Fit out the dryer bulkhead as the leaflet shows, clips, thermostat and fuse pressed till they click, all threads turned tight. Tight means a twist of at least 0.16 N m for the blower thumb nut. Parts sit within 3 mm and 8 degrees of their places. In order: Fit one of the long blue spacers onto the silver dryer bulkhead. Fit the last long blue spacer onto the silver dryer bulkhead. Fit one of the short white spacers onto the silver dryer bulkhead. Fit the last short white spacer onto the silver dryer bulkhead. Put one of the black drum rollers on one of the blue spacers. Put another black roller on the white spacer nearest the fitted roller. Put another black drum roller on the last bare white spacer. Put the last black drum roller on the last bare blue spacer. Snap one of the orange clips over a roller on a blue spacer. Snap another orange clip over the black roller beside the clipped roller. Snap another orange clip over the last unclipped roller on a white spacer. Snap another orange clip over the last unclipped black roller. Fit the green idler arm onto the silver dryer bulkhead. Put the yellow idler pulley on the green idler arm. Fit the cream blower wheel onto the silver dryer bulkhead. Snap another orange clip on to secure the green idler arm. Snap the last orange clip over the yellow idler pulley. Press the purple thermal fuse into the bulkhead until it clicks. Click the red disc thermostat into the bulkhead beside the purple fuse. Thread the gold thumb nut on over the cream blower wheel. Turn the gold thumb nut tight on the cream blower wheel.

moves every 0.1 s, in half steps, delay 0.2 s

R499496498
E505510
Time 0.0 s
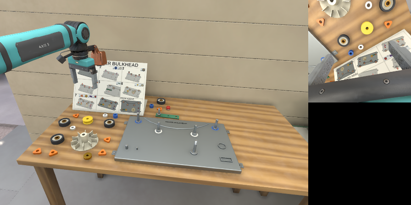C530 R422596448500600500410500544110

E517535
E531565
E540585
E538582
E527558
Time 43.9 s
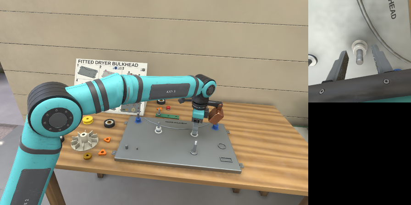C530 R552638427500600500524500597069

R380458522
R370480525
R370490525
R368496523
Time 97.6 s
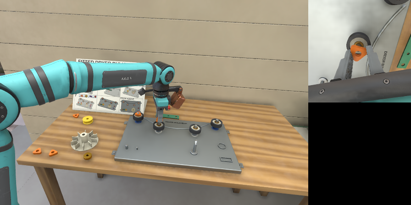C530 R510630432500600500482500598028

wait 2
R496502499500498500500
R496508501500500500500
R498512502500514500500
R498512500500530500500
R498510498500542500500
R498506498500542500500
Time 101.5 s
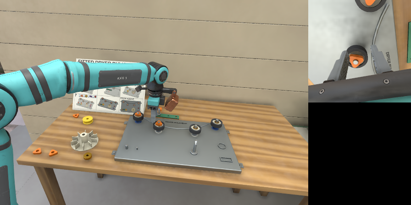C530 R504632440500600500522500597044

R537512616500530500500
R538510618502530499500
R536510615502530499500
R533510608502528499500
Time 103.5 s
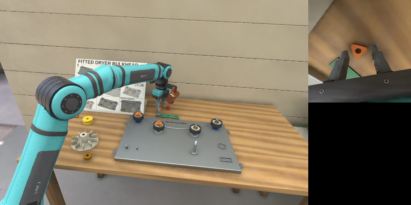C530 R513650488500600500559500581044

hold
hold
R497496500500500500460
R497496500500500500460
R497496500500500500460
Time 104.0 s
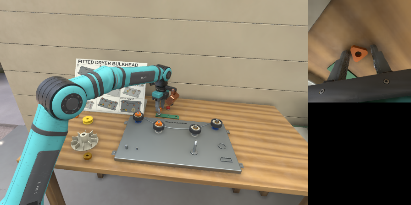C530 R513651488500600500559500581044

hold
R499484498
R499466498
R504438495
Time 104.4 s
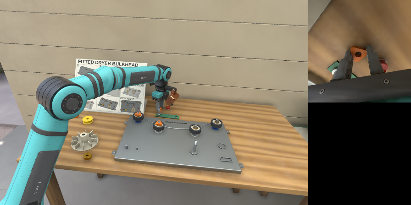C530 R513651489500600500559500581028

R510412490
R527398480
R545400464
R564420445500496500500
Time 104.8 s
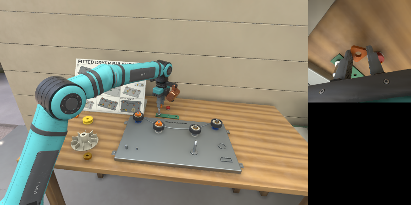C530 R515640488500600500559500581028

R574446425500492500500
R575468413500488500500
R571484403500488500500
R565492396499486498500
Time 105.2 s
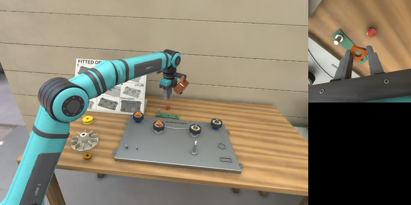C530 R526628478500600500557500582028

R558496391499486498500
R552494387499486498500
R550496387500486500500
R549498388500486500500
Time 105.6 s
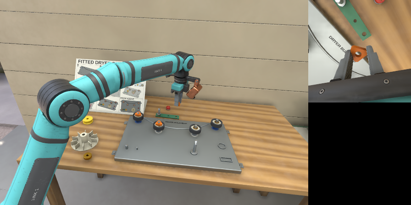C530 R538627459500600500550500587028

R549498388499486498500
R546500396499486498500
R541502410499488498500
R533506432500490500500
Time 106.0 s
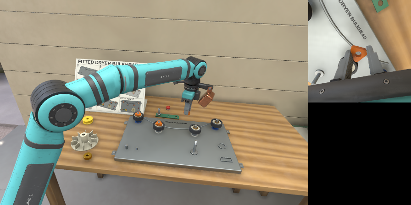C530 R547627440500600501542500591028

R523510453
R514510475
hold
R499498496
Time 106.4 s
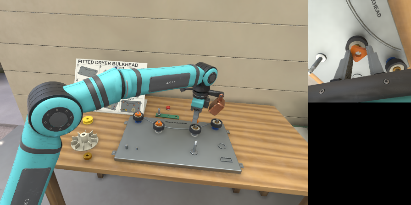C530 R553629428499600501537500593028

hold
hold
hold
R498502501
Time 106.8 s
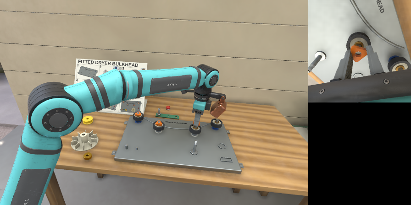C530 R554630427500600500537500593028

R496510501499496498500
R496514501499484498500
R496512500500470500500
R496506499500460500500
R498506499500458500500
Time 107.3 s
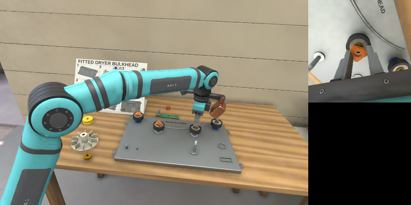C530 R554632427500600500532500595028

R496502499500470500500
hold
R498496498
hold
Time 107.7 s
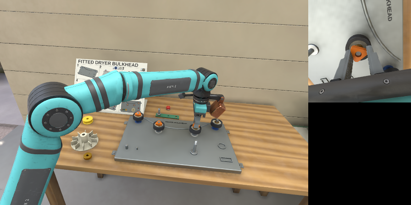C530 R553634427500600500510500599028

hold
R498506500
R498516500
R498526500
R496528498
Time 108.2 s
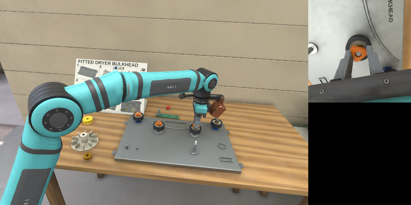C530 R554635427500600500510500600028

R498526498
R498524500
R498508498
R498494498
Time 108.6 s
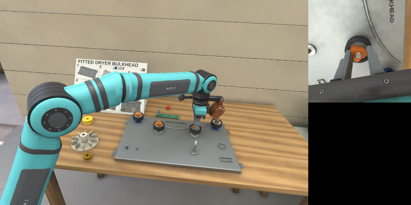C530 R553636427501600501510499600028

R498490498
hold
hold
R498490498500500498513
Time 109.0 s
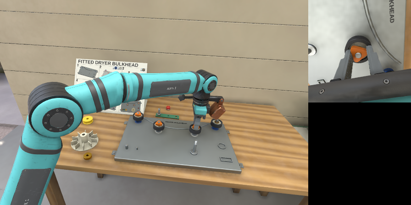C530 R553636427500600500510500600028

hold
hold
R496496500
R496494500
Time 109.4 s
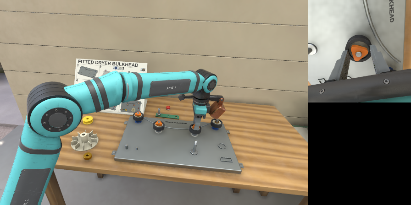C530 R553635427501600500510500600041

R492476501
R480456504500502500503
R445448512500504500500
R408456519500508500500
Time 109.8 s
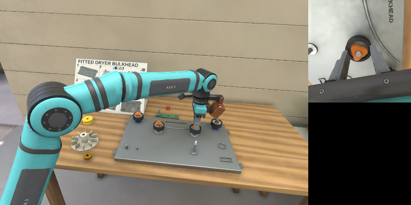C530 R553632428500600500510500599044

R380470527500508500500
R369482530500510500500
R367492530500510500500
R367496530500510502500
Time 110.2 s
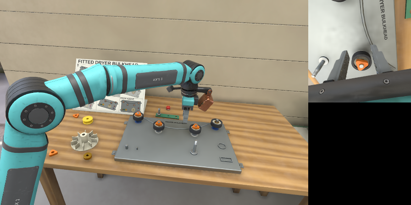C530 R534627432501600500515500599044

R365496529500510502500
R367496529500510502500
R365496529500510500500
R366496531500510500500
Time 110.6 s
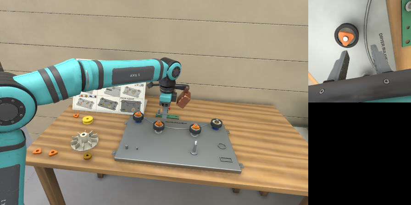C530 R511627437500600500521500598044

R366496532500510500500
R367496529500510502500
R367496529501510502500
R367496530501510502500
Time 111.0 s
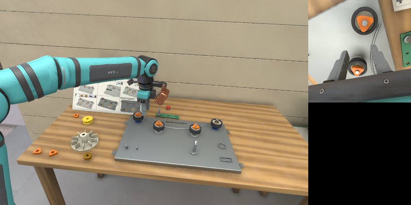C530 R487627443501600499527500596044

R365496530500510500500
R367494530502510499500
R367496530503508501500
R366496530501508502500
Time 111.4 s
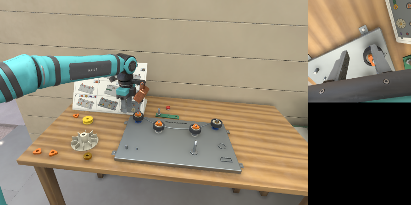C530 R464627448501600499533500594044

R366498530501510502500
R367496532501510502500
R367496530501510502500
R368498532501510502500
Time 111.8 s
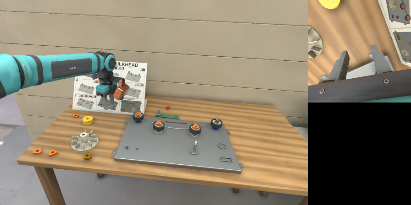C530 R437627454501600500540500592044

R368502532501510502500
R369508531501510502500
R372522528501510502500
R379536527501510502500
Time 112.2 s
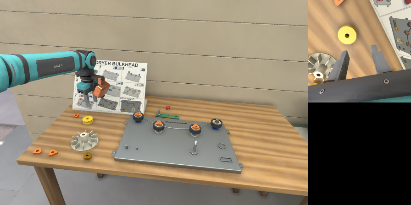C530 R417627459501600500545500590044

R401554522501508502500
R428562518501506502500
R459560509500504500500
R480546505500504500500
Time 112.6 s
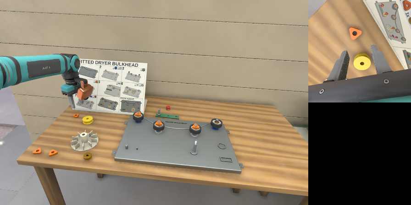C530 R398636464500600500549500587044

R493526500
hold
hold
hold
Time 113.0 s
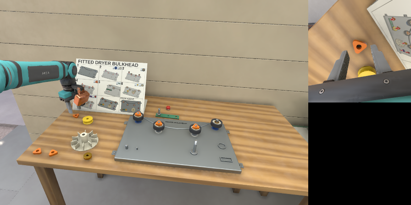C530 R396643464501600500551500586044

hold
hold
R503496498
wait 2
R501498497
hold
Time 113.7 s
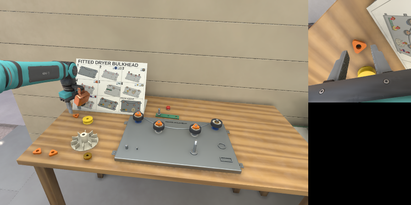C530 R396643464500600500551500586044

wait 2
R501512497
R501528497
R501538497
R501536497
R502524499501500502500
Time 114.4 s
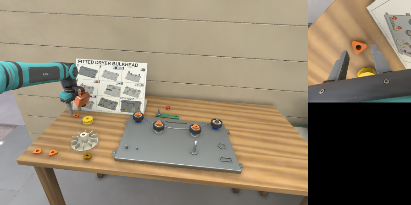C530 R396647464500600500551500586044

R501514497
hold
hold
hold
